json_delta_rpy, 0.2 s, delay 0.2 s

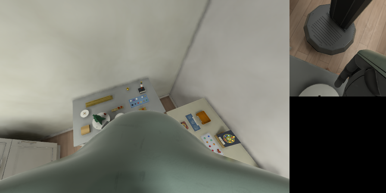R 314 234 868, 70 9 -71, -70 -10 -71, 13, tips 19 34 149, 20 79 151, 8 52 89, -13 48 80. Base. Camera 96 0 1788, 49 0 -87, -1 -100 0

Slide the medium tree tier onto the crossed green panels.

{"arm": {"position": {"x": 1.0, "y": -0.1, "z": -14.1}}}
